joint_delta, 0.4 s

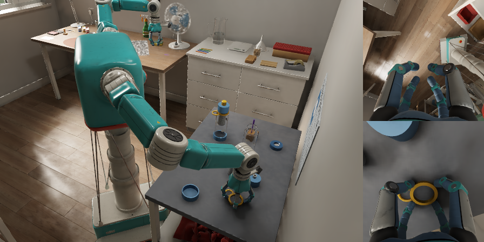R joints 27 86 -48 89 -92 67 -48, 376 -570 13, 0 0 -100, -55 -84 0, 54, tips 0 -33 123, 36 0 123, 0 35 124, -33 0 124. L joints 58 112 -51 117 -70 88 -30, 324 480 262, -1 0 -100, 57 -82 -1, 28, tips 0 21 123, 21 0 123, 0 -20 123, -20 0 123. Torso joints 465. Base. Camera -20 -1099 810, 26 77 -58, 95 -31 1

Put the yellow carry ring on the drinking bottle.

R499497499496501500496482t500512497i482500495m500483495r516500495 L501499501500500501501501t500500500i500500499m500500500r499500499 B500500500
